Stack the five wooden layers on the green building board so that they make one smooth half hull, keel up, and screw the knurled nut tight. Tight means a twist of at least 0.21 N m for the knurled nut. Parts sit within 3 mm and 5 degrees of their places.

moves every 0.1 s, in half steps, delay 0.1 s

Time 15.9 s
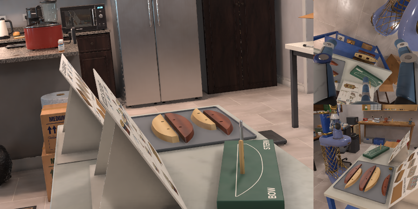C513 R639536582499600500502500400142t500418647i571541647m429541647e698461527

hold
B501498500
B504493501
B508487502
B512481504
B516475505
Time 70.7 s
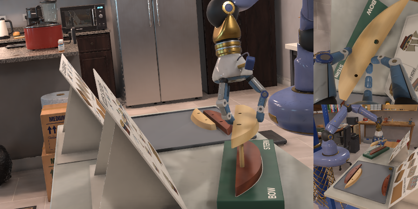C513 R537575519505596471402510517041t500455646i509517641m489518641e599484574

R505500499500500500500
Ri496484495m502483496
hold
hold
hold
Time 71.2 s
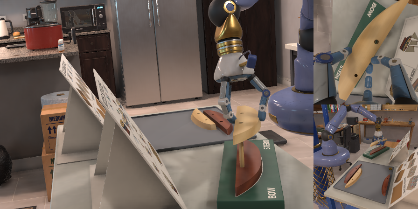C513 R538575519505595470402510517041t500455646i509517641m488518641e600483575

R498500499504498500500
R494500499507498500500
R497502498505498499500
R498502499
R500502500
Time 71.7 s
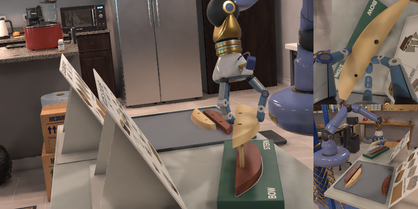C513 R537575519506596473402510516041t500455646i509517641m488518641e599485574

R499502502
R499502502
R500502500
hold
R503500499
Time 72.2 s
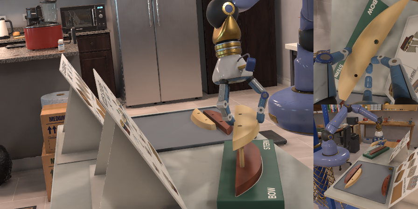C513 R537576519506596473402510516041t500455646i509517641m488517641e599485573

R502500501i497484495
R501502503
hold
R500500500
R500500500
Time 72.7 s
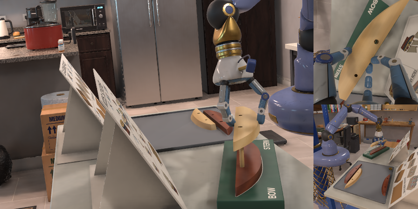C513 R537577519506596473402510516041t500455646i509517641m488517641e599485573

hold
R500500500
hold
Ri498483495m502482495
hold
R500500500
R500506500
R499512502502500501500
R499512502
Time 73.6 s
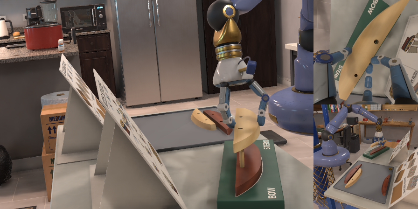C513 R537579519505596474402510516041t500455646i509517641m488517641e599486573

R500508500
R500504500
hold
R500500500
R500502500
hold
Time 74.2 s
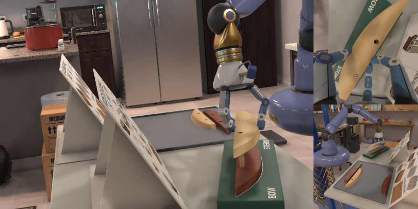C513 R537580519505596474402510516041t500455646i509517641m488517641e598487572

R502502501
R501502503
hold
R497500501
R498502499i499483496
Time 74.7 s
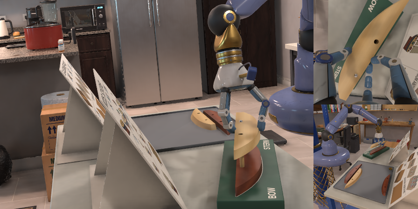C513 R537581519505596474402510516041t500455646i509517641m488517641e598487572

R500502500
R502502501
hold
hold
hold
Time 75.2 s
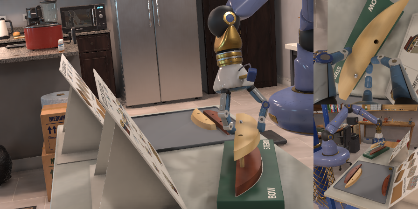C513 R537581519505596474402510516041t500455646i509517641m488517641e598487572

R500510500
R499522502
R499536502
R502546501
R500546500
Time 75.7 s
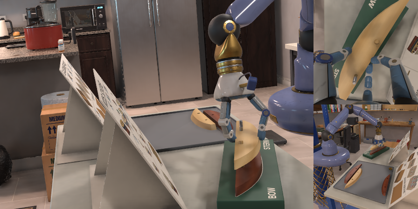C513 R537588519505596474402510516041t500455646i509517641m488517641e597489571

R502540501
R499528502
R499518502
R500510500
Ri500483496
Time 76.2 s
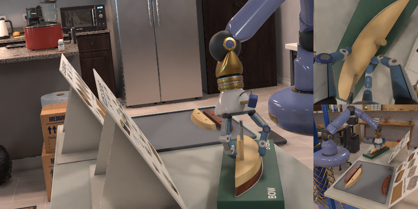C513 R537596519505596474402510516041t500455646i509517641m488517641e594492568

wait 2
Rt500515497i499493498m502493498
Rt500499500i499500500m500500501
Ri501500500m499500500
Rt500499500i502501500m498501500
Rt500499500i503501500m497501500
Rt500498500i503501501m497501501
Rt500492500i517506504m483506504
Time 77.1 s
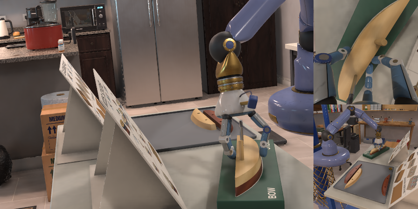C513 R537596519505596474402510516047t500451646i511519641m487519641e594493568

Rt500488500i530508505m471508505
Rt500491500i528506504m474506504
Rt500498500i519503502m483503502
Rt500503500m493501501
Rt500505500i504500500m497500500
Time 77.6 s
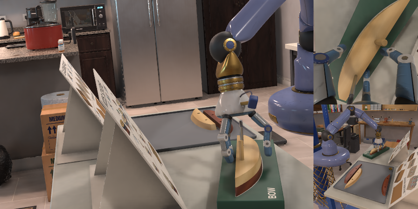C513 R537596519505596474402510516087t500441647i540525646m460526646e594493568

Rt500505500i502500500m498500500
Rt500504500
R502498501t500504500
hold
R500496500
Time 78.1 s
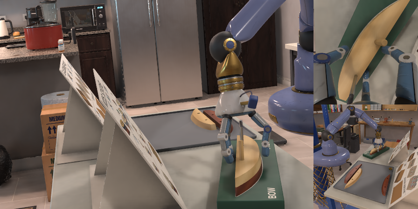C513 R537596519505596474402510516086t500447647i543525646m457526646e594493568

hold
R499490502
R499478502e510496499
R502460501509500501500e520494498
R501440503520500503500e528494496
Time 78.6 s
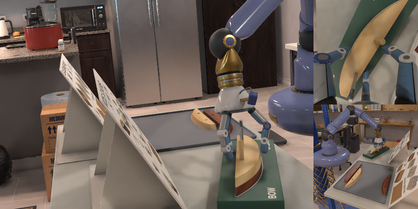C513 R537593519505596474402510516085t500449647i543525646m456526646e596492568

R501426505527500505500
R502422504529500506500
R501432503526500507500
R501452503518500504500
R501474503511500502500
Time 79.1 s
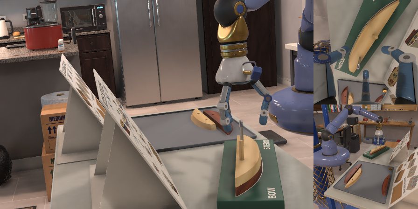C513 R538575520501600495401502517086t500449647i544525646m456526646e602491567

R500490500
R500498500503500499500
hold
hold
Rt500498501i502501501m498501501
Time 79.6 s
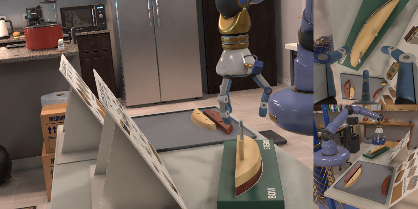C513 R538572521500600500401500517086t500449647i544526646m456526647e602491566

Rt500491502i509505502m492504502
Rt500481502i518510502m482510502
Rt500477500i523513500m479512500
Rt500481499i519511498m480511498
Rt500489499
Rt500492498
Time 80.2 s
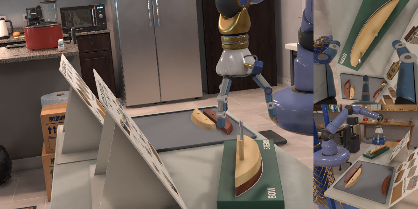C513 R538572521500600500401500517142t500422648i569540647m431540647e602491566

Rt500494498
Rt500497499
R499494509t500501500i499500500m501500500
R498482529500498500500
R500478558499494502500t500506500i496498500m504498500
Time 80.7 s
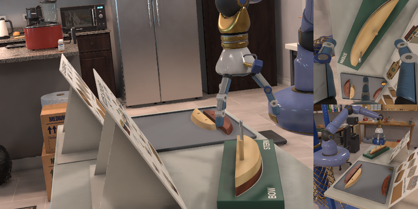C513 R538571522500600500401500517142t500418647i570541647m430541647e603491567

R500486592499492502500t500504501i496497501m504498501e520452545
R499496614502490501500t500511503i487492504m513492504e518450551
R497502620502490501500t500502500i498499500m502499500e512450557
R498508623502490501500t500506499i498499499m505497499e506454560
R498514623502490501500m498501497e501460559
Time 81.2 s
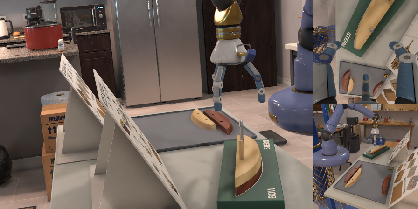C513 R537569549499600499400499508128t500427648i561536649m438536649e607478580

R497518620502490501500t500505499i496498498m503498498e497466555
R498524618502490501500t500502499i498498499
R498528618503490502500t500506500i494496500m507496500
R498532618503490502500t500502500m504498500
R498534618502490501500t500507500i492495500m505497500
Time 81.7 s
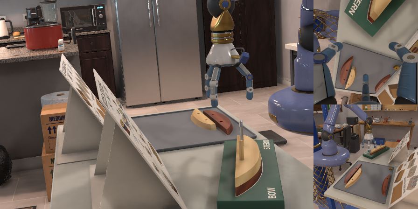C513 R537576582497600499400497498117t500433647i558533647m443533647e605469595

R497534617502490501500t500508500i496498500m504498500
R497532617502490501500t500509500i493496500m508495500e474496527
R498532616502490501500t500507500i496498500m505497500
R498534616502490501500t500506500i492496500m507496500
R498534618502490501500t500506500i496498500
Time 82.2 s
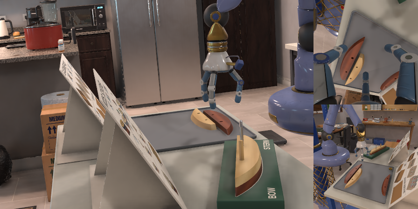C513 R537586614496600499401496489098t500444647i550529647m450529647e598466605

R499534614501492503500t500506500i493496500m505497500
R499532609501492503500t500506500i496498500m505497500
R498530592t500506500i496498500
R498526557t500504500i496498500m504498500
R499520525t500505499i492495499m508496499e472514499
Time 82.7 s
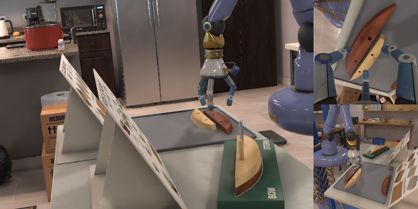C513 R536594642495600498402495482082t500453647i543525647m457525646e585469615

R499510509t500512498i482490497m517490497
R500504504t500501500i498499500m502499500
Rt500496501i504502501m496502501
Rt500493501
hold
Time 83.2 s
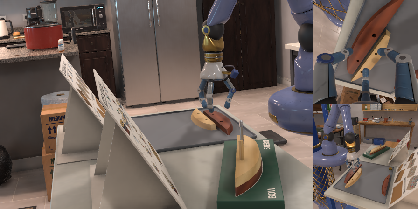C513 R536597644495600499402495482071t500456646i537521647m463522646e581470615

hold
R505516499
R511532497
R511534497
R505528499
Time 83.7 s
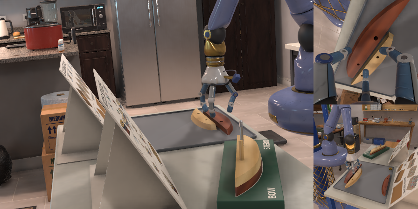C513 R538601644495600499402495482076t500454646i539523647m460523647e578472615

R500520500
R496512500
R494510499498500499500
R490512497i500502500
R487512494
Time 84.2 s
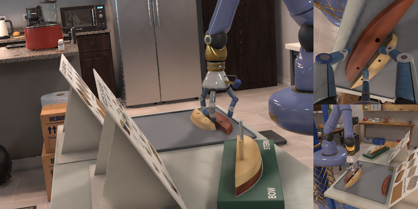C513 R537604644494600500402494482074t500454646i540521647m461522645e575473616

R484512495i500503500m498502503
R482512496
R483512494i500504500
R489514495m497505504
R497518498m496506504
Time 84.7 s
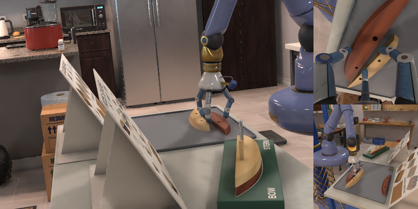C513 R533604643493600501402493482074t500454646i540523647m462520645e573475615

R501524498m496507504
R503526499i501502500m495507505
R501528498i501501500m494506505
Ri500499500m493506506
R500528496i500498500m491506506
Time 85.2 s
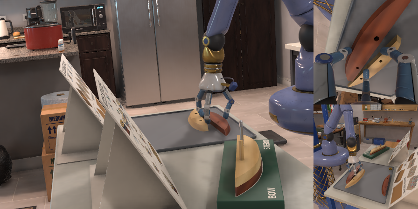C513 R534605643491600502402491483075t500454646i540525647m464523644e573474615

hold
Rm490506506
Rm489506507
R499524497m488506507
R499516497m489505507
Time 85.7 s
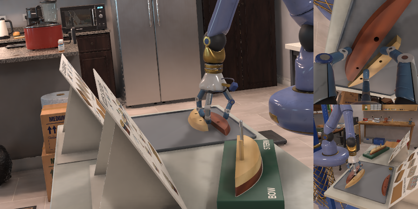C513 R534605643490599503402491483075t500454646i540523647m463523645e574474615

R499510497m489505506
R498502499m489505504
R499494502m489506503
R503494502494496491500m491505501
R511492502496494495500m496502499
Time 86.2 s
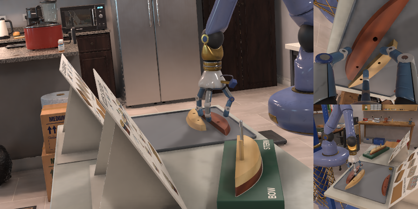C513 R534603643493600500402494482082t500454646i540523647m453527651e575474615

Rm504497497
Rm507495497
Rm507496497
hold
Rm502499499
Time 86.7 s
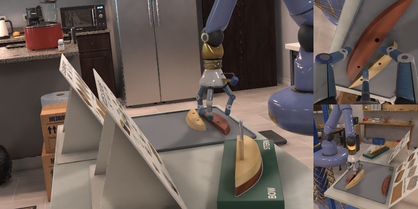C513 R535602643495600499402495480077t500454646i540523647m459523647e576473616

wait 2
R498502499
R496508500
R496518500
R498526499
R500524500
R502518501e484510500
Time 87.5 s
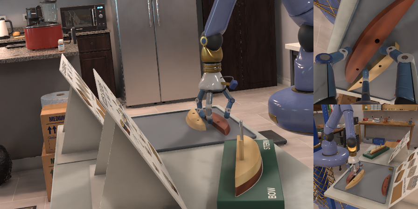C513 R534606643495600499402495480077t500454646i540523647m460523647e572475616

R502510501
hold
R498508499
Rt500498501
Rt500504497i498499499m502499499
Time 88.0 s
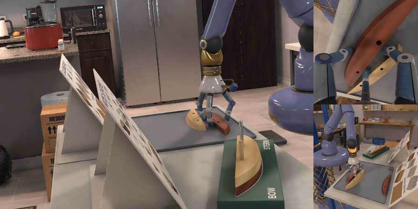C513 R535607643496600499402496480076t500455646i540523647m460523647e570476615

R500514500t500507494i496497497m504498497
R501522498
R505526499498500508500t500505497i493496494m507496494
R510526499495500511500t500499502i491496494m504498500
R510522499494500513500i491495494
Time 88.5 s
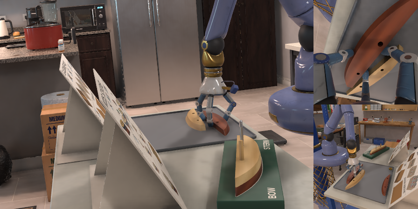C513 R535609643492600499402492480068t500462638i538523642m462523642e571475620

R508516498496498514500t500505502i488491498m513490498
R508516498494498517500t500512500i479483495m524481492
R508512498494500517500t500517496i471477489m533475484
R507508500t500514499m529474485
R503506499t500511501m521473487
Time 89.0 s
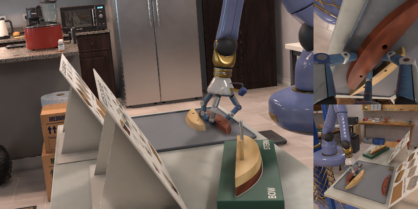C513 R538610644482598497404481480055t500472632i525530640m474530641e574472632

R499502497m514472490
R497500498
hold
R496500500499500502500
hold
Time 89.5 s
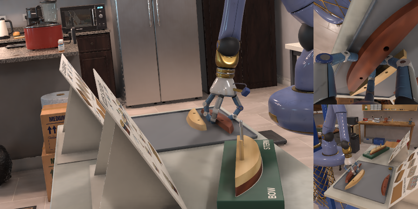C513 R541610644485599497404485477050t500474632i517532638m483531638e573473627

hold
R491502506503510518500t500513500i491475492e522488579
R493502508e523486585
hold
R491502506499510521500
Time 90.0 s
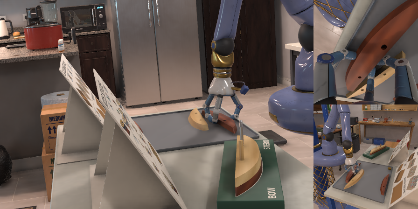C513 R541610643490599497404490474046t500468635i514527637m486527638e572474623

hold
R497500498499500502500
hold
R495502497t500517497m508479493
hold
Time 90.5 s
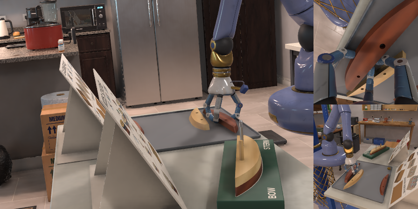C513 R541609643493600498404493474044t500465638i513524637m487524637e573474621

hold
hold
hold
hold
Rt500520495i494481494m506481494
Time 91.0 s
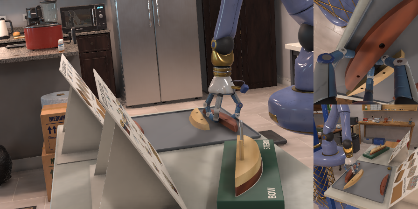C513 R541609643491600498404491474043t500464638i513523637m487523637e573473623

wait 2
R497500498
R497494498
R498486499
R500480500
R500474500t500523491i494484494m506484494
